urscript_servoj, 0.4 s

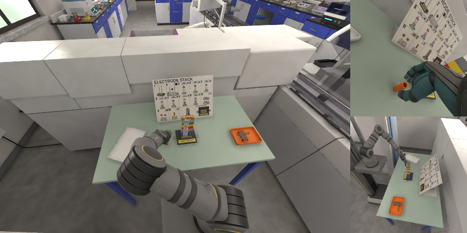R joints -74 52 -49 116 9 11 64, 465 137 48, 0 0 -100, 87 -49 0, 30, tips 12 18 104, 20 60 105, 5 60 105. Torso joints 592. Base. Head -8 48. Camera 18 149 762, 66 -9 -74, -14 -99 0
servoj([-1.2960, 0.9160, -0.8523, 2.0292, 0.1528, 0.1835, 1.1230])
rq_move(162)
set_thumb([0.012, 0.018, 0.104])
set_index([0.020, 0.060, 0.105])
set_middle([0.005, 0.060, 0.105])
set_torso([0.592])
set_base([0.000, 0.000, 0.0000])
set_head([-0.1379, 0.8383])

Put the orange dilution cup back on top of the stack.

servoj([-1.2787, 0.9661, -0.8235, 2.0128, 0.1733, 0.1572, 1.1422])
set_base([0.000, 0.000, -0.0001])
